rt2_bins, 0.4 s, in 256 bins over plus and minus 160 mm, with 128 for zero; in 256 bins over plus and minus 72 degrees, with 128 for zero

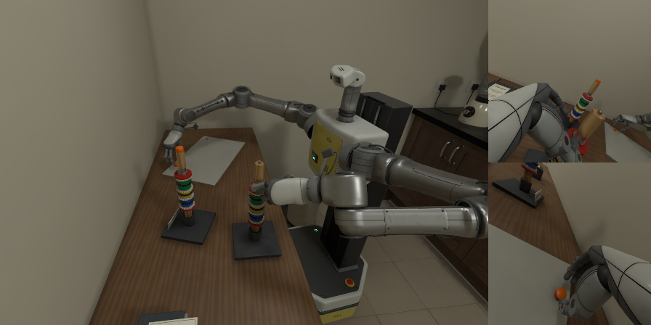R 773 -321 50, 0 0 -100, 68 73 0, 35, tips 14 25 134, 25 76 135, 7 77 135, -11 43 71. L 490 293 292, 13 -87 -47, -99 -15 0, 28, tips 15 -20 122, 17 -82 124, 7 -47 80, -11 -43 71. Base. Camera 691 834 710, -21 -83 -52, -97 23 2

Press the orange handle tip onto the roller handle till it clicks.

0 128 128 113 128 128 128 168 128 128 128 128 128 128 128 128 128 128 128 128 128 128 128 128 128 128 185 128 128 128 128 128 128 128 128 128 128 128 128 128 128 128
